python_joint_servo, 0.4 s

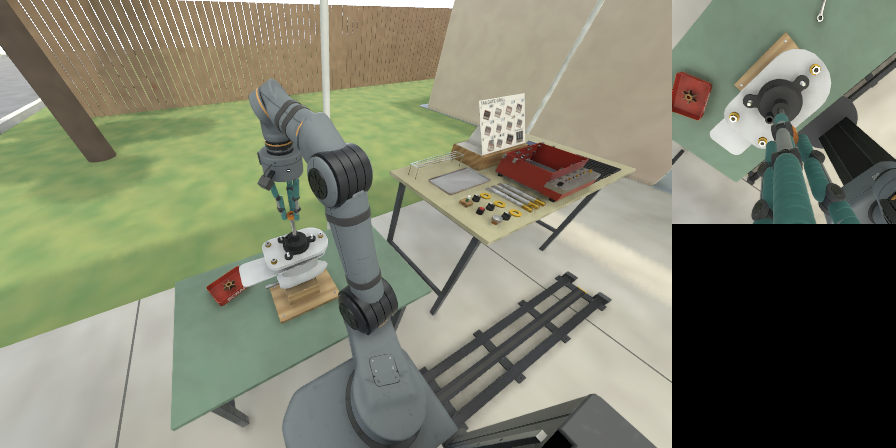R joints 17 -28 14 69 -40 119 -29, 539 16 440, 1 0 -100, 0 -100 0, 27. Torso joints 644. Base. Camera 15 131 865, 66 -34 -67, -45 -89 0
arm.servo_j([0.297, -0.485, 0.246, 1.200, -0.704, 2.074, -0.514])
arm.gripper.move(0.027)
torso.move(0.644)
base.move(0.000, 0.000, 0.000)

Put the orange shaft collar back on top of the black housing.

arm.servo_j([0.307, -0.496, 0.241, 1.247, -0.671, 2.015, -0.478])
arm.gripper.move(0.000)
